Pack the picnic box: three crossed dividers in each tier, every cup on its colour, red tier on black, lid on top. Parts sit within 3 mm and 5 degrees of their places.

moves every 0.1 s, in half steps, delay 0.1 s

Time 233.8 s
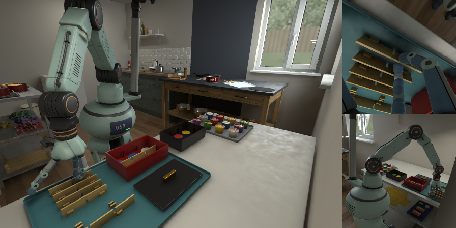C519 R424598364499600501566500575070t500389626i508503645m492503645e425466416

Ri491499496m509500496
Ri491500496
Ri491501496m509501496
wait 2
R500482500498504499500
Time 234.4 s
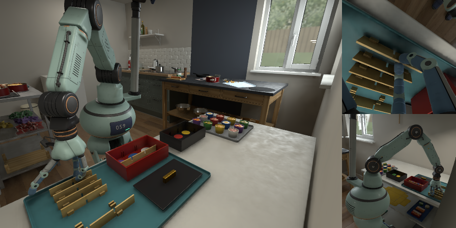C519 R424598364499600501566500575070t500389626i508505645m492505645e425466416

R502462501498508499500
R512450508500520500500
R524448514502532501500
R537450520500542500500
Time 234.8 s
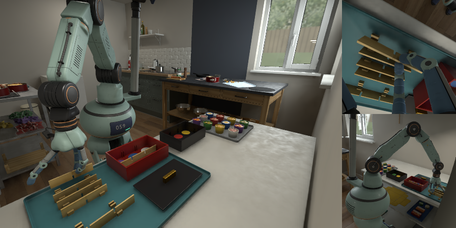C519 R425589365500600500574500567070t500389626i508505646m492505645e426462420

R544456524500550500500
R547464527501552498500
R546470524501550498500
R548476525501552498500
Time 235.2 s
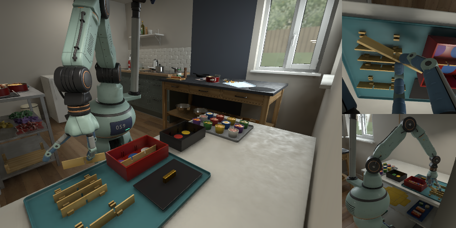C519 R435580370500600500593500536070t500389626i508505646m492505645e430455428

R548480525501552498500
R548484525503552499500
R550484526502552501500
R551488527500552500500
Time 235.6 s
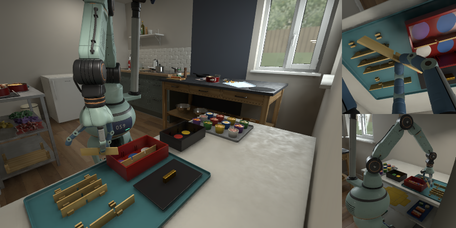C519 R445576376500600501600500497070t500389626i508505646m492505645e434451434

R553490528501552498500
R554494531501552498500
R554500531501550498500
R553508528501546498500
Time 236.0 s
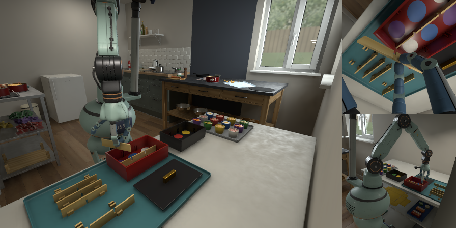C519 R457574382500600501591501459070t500389626i508505646m492505645e438449439

R548516525501538498500
R532526517500528500500
R518528509500520500500
R507518503501510498500
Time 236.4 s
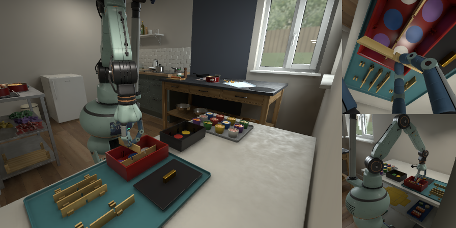C519 R465578387499600501577501436070t500389626i508505646m492505645e442450440

R502506501
hold
hold
R502502501501500503500
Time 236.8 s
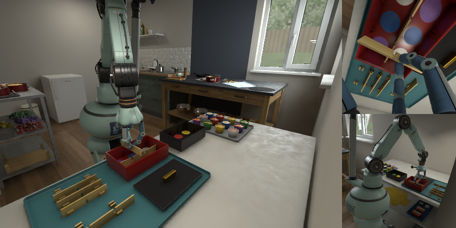C519 R466580388500600501575500434070t500389626i508505646m492505645e443451438

R502506501502500505500
R502514501
R499522502501500503500
R499528502
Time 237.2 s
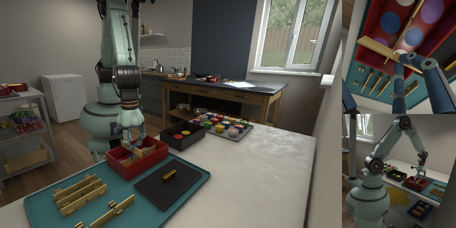C519 R466582388498600502575503434070t500389626i508505646m492505645e444452438

R500530500
R500528500
R500524500
R500518500
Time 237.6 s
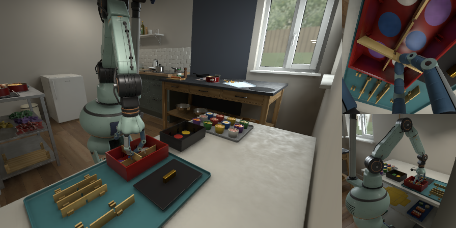C519 R466588388497600502575503434070t500389626i508505646m492505645e446455434

R500514500
R500512500
R500510500
R500512500
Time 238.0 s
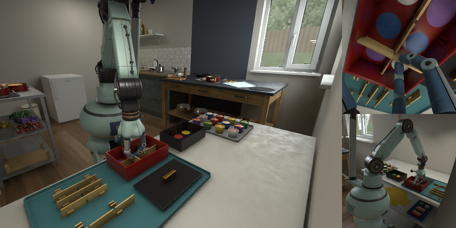C519 R466591388497600502575503434070t500389626i508505646m492505645e447457432

R500514500
R500514500
R500512500
R500508500
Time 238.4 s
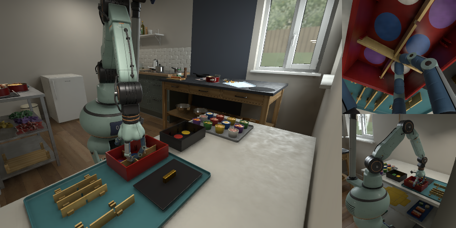C519 R466594388497600502575503434070t500389626i508505646m492505645e448459431

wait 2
Ri503502500m497502500
hold
Ri503502500m497502500
Ri503502500m497502500
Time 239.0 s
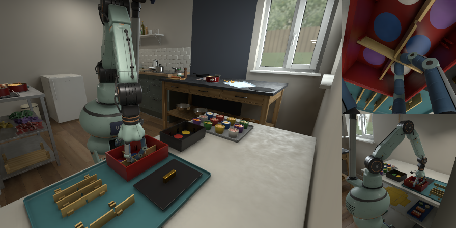C519 R466595388497600502575503434073t500389626i510506645m490506645e448460430

Ri504502500m496502500
Ri503501501m497501501
hold
Ri500500501m500500501
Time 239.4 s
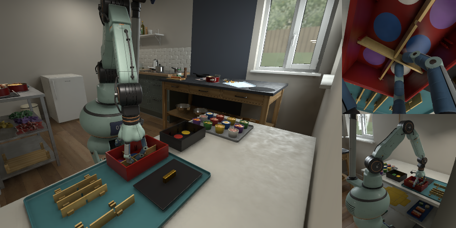C519 R466595388497600502575503434079t500389626i514508646m486508646e448460430

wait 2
R500480500
R498460499500498500500
R490448493500488500500
R477450482500476500500
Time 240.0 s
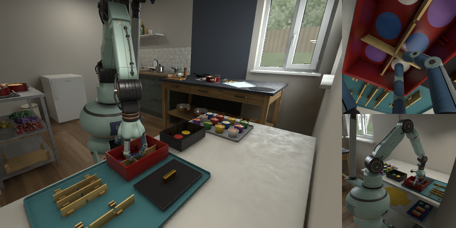C519 R466591388497600502576503435079t500389626i513508646m487508646e447457433

R464464469500462500500
R456480463500452500500
R454492462500448500500
R456496463500446500500
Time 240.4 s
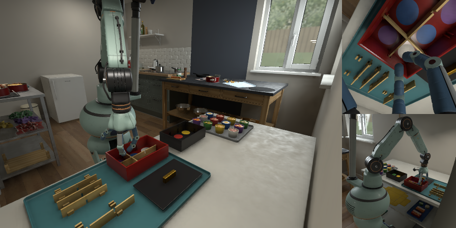C519 R459583382498600501590503457079t500389626i513508646m487508646e442454434

R457498466500444500500
R458500467500446500500
R460502467498446499500
R460502467498446499500
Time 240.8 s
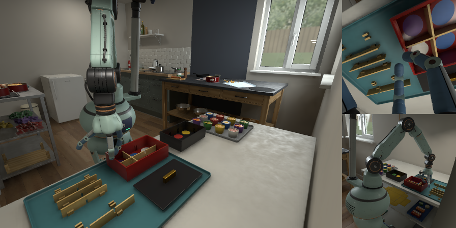C519 R450582374498600501600502497079t500389626i513508646m487508646e437455430

R459504469500446500500
R460506467500446500500
R458510467500446500500
R456512463500448500500
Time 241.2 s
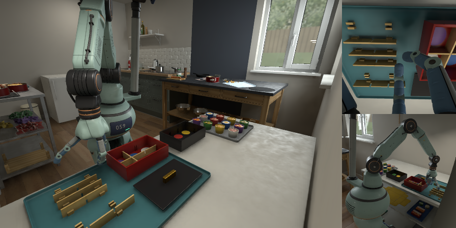C519 R441583367499600500593501538079t500389626i513508646m487508646e433457426

R458516467500454500500
R463520471500460500500
R475524479500470500500
R486526487500480500500
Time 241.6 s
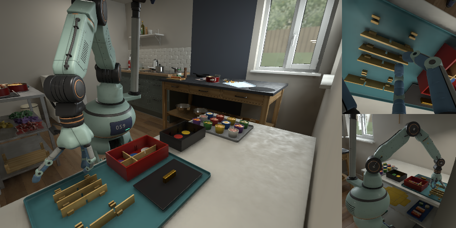C519 R432587359500600501573499568079t500389626i513508646m487508646e429462420

R494518495500490500500
hold
hold
hold
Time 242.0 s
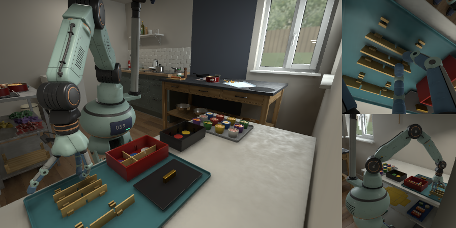C519 R430590358500600501566499575079t500389626i513508646m487508646e428465418

R500508500
R501518503499500502500
R501524503
R499526502
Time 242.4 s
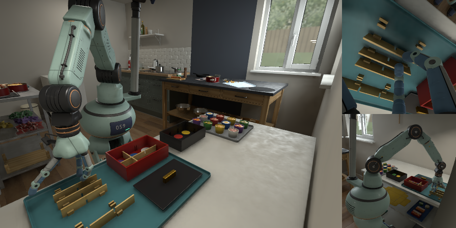C519 R430593358500600501567500575079t500389626i513508646m487508646e428466417

R500524500
R500520500
R500510500
hold
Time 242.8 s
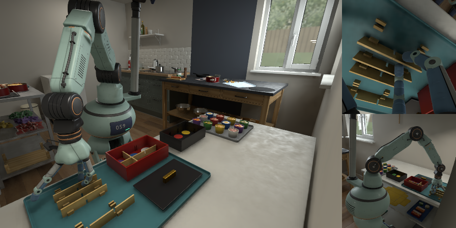C519 R430598358499600501567500575079t500389626i513508646m487508646e428469415

hold
Ri497498500m503498500
Ri496497499m504497499
Ri495497499m505497499
Ri495497498m505497498
Ri495497498m505497498
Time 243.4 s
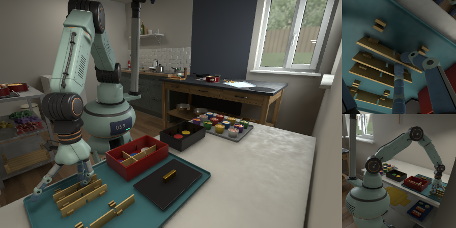C519 R430598358499600500567500575073t500389626i510505646m490506646e428469415

Ri494497497m506497497
Ri493498497m507498497
Ri492499496m508499496
Ri491500496m509500496
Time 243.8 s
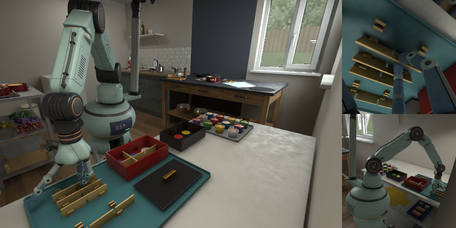C519 R430598358499600500567500575069t500389626i508503645m492503645e428469415

hold
Ri491501496m509501496
hold
R500498500
R500482500500502500500
R502462501500506500500
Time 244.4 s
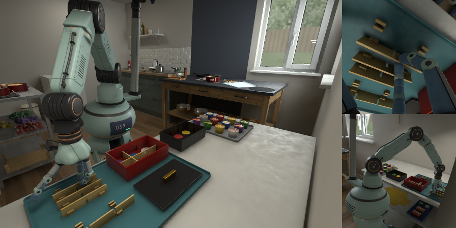C519 R430597358499600500567500575070t500389626i508505645m492505645e428469415

R513444511500518500500
R526438524500532500500
R541440535500542500500
R550448544501548498500
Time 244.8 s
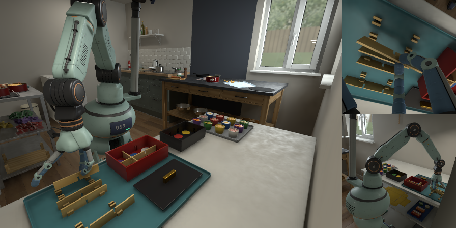C519 R433587360500600500576500565070t500389626i508505645m492505645e429462421

R555460547501552498500
R555470547502552501500
R557476547502554501500
R555482547501554498500
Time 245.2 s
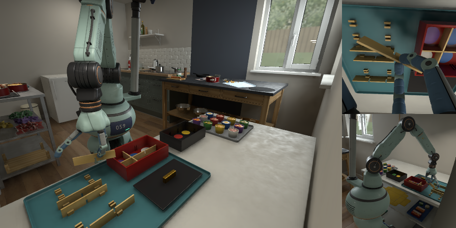C519 R444577371499600500595501531070t500389626i508505645m492505645e434453431

R555486547501554498500
R555488547501552498500
R557490547501552498500
R558494550503554499500
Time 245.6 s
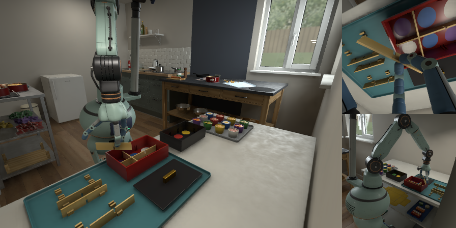C519 R456574381500600500600500491070t500389626i508505645m492505645e438449439

R561500554503554499500
R563506553500552500500
R558514550500544500500
R552522545501538498500
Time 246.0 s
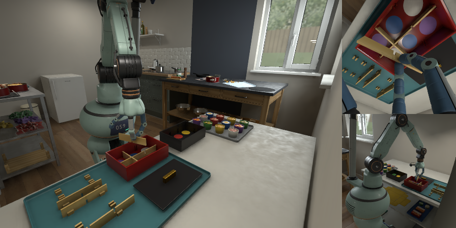C519 R469573393499600500588501453070t500389626i508505645m492505645e443447445

R534528530503528499500
R519530516503518499500
R509518504501508498500
hold
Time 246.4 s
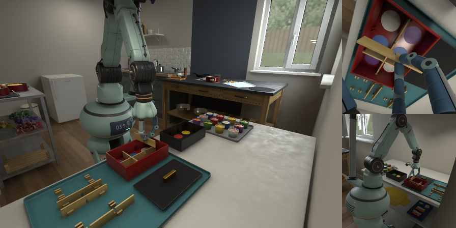C519 R477579400499600501576501435070t500389626i508505645m492505645e448449445

R500500500
hold
hold
R497502501502500501500
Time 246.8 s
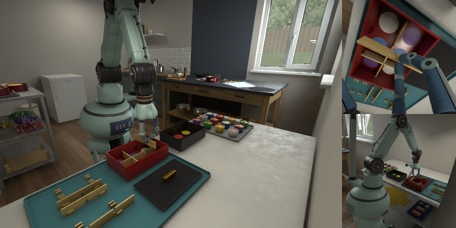C519 R478580400500600501575501434070t500389626i508505645m492505645e448449444

R496504503503500504500
R497512501
R499522502
R500530500
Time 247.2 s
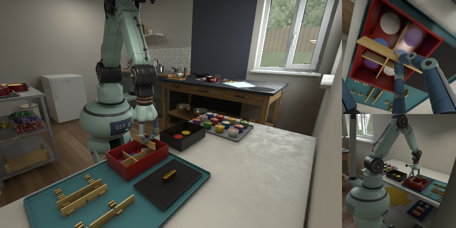C519 R477582400498600503575503434070t500389626i508505645m492505645e449450443

R500530500
R500528500
R500524500
R500518500
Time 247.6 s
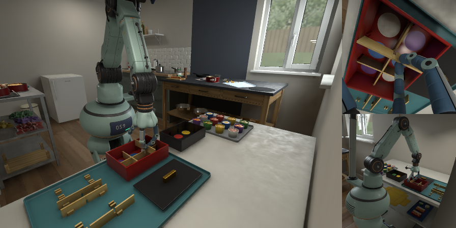C519 R477588401498600503575503434070t500389626i508505645m492505645e451453440

R500516500
R500512500
R500510500
R500512500
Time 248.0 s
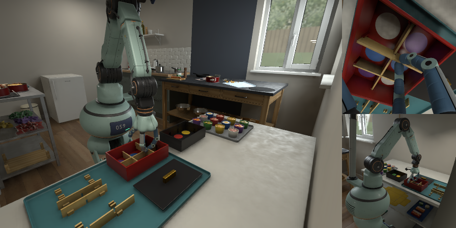C519 R477591400498600503575503434070t500389626i508505645m492505645e452455438

R500514500
R500514500
R500512500
R500508500
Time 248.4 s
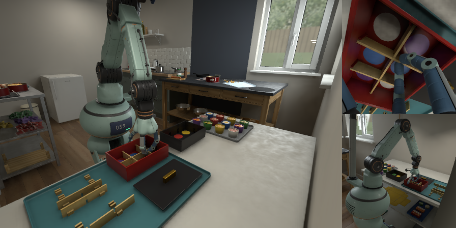C519 R477594400498600503575503434070t500389626i508505645m492505645e453457437

hold
hold
Ri503502500m497502500
hold
Ri503502500m497502500
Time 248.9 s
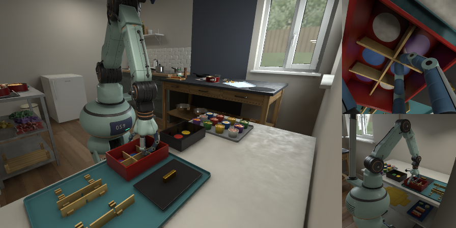C519 R477595400498600502575503434072t500389626i509505645m491505645e454458436

Ri503502500m497502500
Ri504502500m496502500
Ri503501501m497501501
hold
Ri500500501m500500501
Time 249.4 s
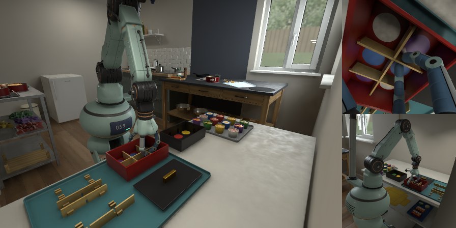C519 R477595400498600503575503434079t500389626i513508645m486508646e454458436

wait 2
R500480500
R499458497500498500500
R494446480502490501500
R488446456501478503500
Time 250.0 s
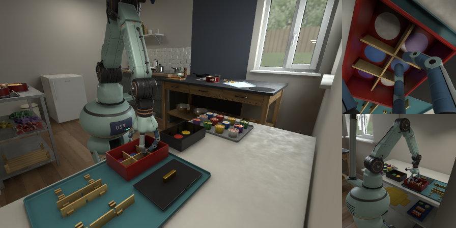C519 R477591400498600502575503434079t500389626i513508646m487508646e452455439

R482460427501464503500
R477476409503452504500
R477488405502444505500
R477492409502444505500
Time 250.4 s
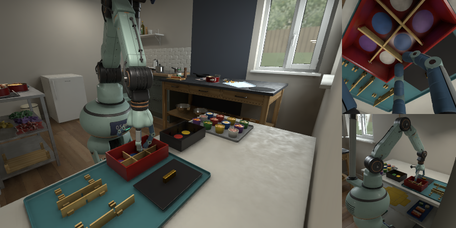C519 R474582386496600503590505456079t500389626i513508646m487508646e448455436

R478494416499444506500
R479498419499444506500
R481500420499444506500
R481502420497444505500
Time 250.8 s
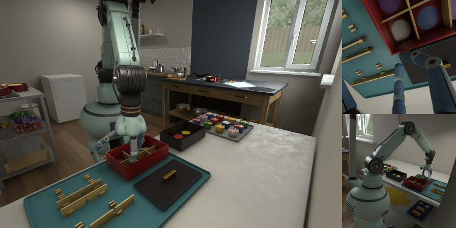C519 R469580367491600502600509497079t500389626i513508646m487508646e447463427

R479502419497444505500
R479506419498444504500
R478510416496446503500
R479514414496448505500
